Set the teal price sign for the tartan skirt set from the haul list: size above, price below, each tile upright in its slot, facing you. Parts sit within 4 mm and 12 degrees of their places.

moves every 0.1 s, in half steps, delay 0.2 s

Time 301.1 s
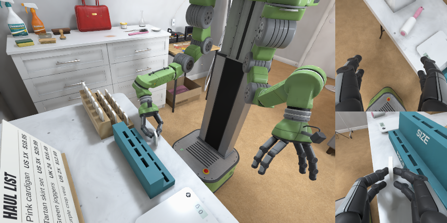C537 R493642398529561426406504466004t518490646i518511645m482513646r482481647e528595499 L590605329492588453400492503126t518574647i518426647m482426647r482574647e605595420

hold
hold
Rt500495499i500503499m500505500
hold
Rt500495498i500503499
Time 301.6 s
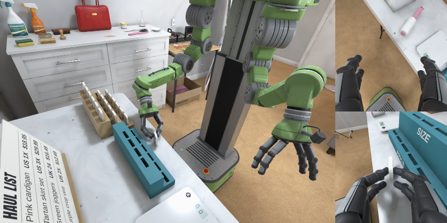C537 R493643398529561426406503466007t518488646i518511644m482515646r482481647e528595499 L590605329492588453400492503126t518574647i518426647m482426647r482574647e605595420

Rt500494500i500504500
Rt500494501i500506502
Rt500496502i500504502
hold
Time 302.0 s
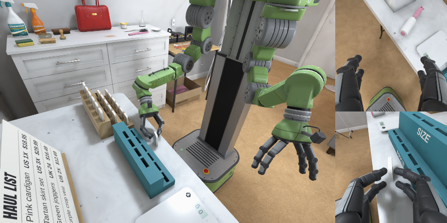C537 R493643398529561426406503466017t518482645i518515644m482518646r482481647e528595499 L590605329492588453400492503126t518574647i518426647m482426647r482574647e605595420

Ri500501501
Ri500500501
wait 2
R500496506
R497490511
R493482520
R490472527
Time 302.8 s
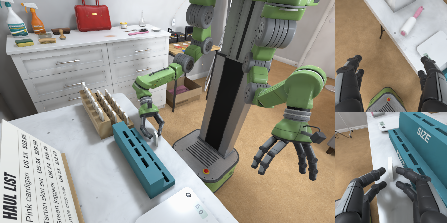C537 R492642399529561426406503466021t518480646i518518646m482518646r482481647e528595499 L590605329492588453400492503126t518574647i518426647m482426647r482574647e605595420

R491460529
R492454525
R495460514
R499472504500498500500
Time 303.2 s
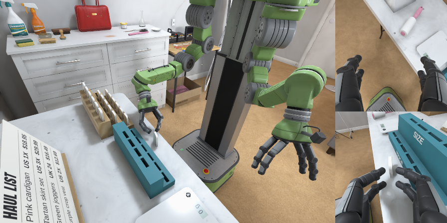C537 R491636403529561426406503466021t518480646i518518646m482518646r482481647e530593502 L590605329492588453400492503126t518574647i518426647m482426647r482574647e605595420

R500486502
hold
R500498502
hold
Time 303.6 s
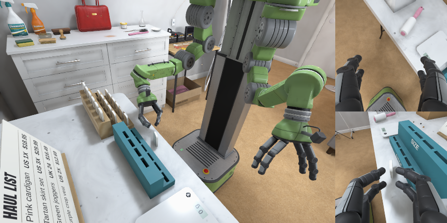C537 R490631404530561426406503465021t518480646i518518646m482518646r482481647e529592502 L590605329492588453400492503126t518574647i518426647m482426647r482574647e605595420

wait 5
Rt500488500i500483494m500483494r500488500
Ri500482493m500482493
Ri500483492m500483492r500490500
Rt500497500i500486492m500486492
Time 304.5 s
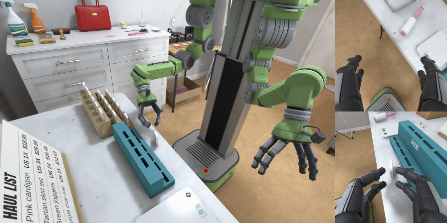C537 R490631404530561426406503465020t518475647i518511644m482511644r482476647e529591502 L590605329492588453400492503126t518574647i518426647m482426647r482574647e605595420

Ri500491494
hold
hold
hold
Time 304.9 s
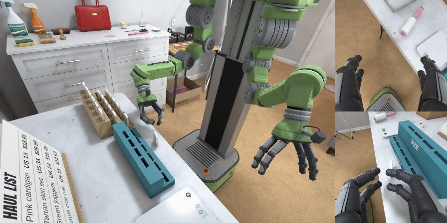C537 R490631404530561426406503465009t518469647i518494635m482494635r482469647e529591502 L590605329492588453400492503126t518574647i518426647m482426647r482574647e605595420

hold
R502496501501496504500
R502494500500492508500
R501494498500486515500
R501494498501482518500
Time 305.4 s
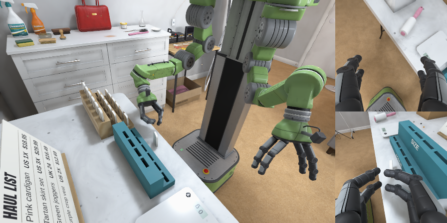C537 R490631404530562427407501463008t518469647i518493634m482493635r482469647e529591501 L590605329492588453400492503126t518574647i518426647m482426647r482574647e605595420

R504494499500478523500
R504494499501474527500
R503494497501472527500
R505494495501472527500
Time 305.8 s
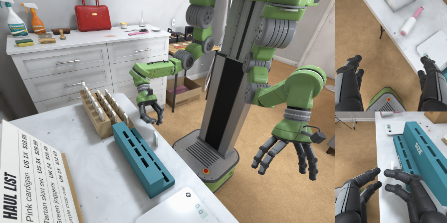C537 R491630404531566431413489451008t518469647i518493634m482493635r482469647e528591499 L590605329492588453400492503126t518574647i518426647m482426647r482574647e605595420

R505496497501472527500
R503494497501472527500
R503492497501472527500
R505494497500472525500
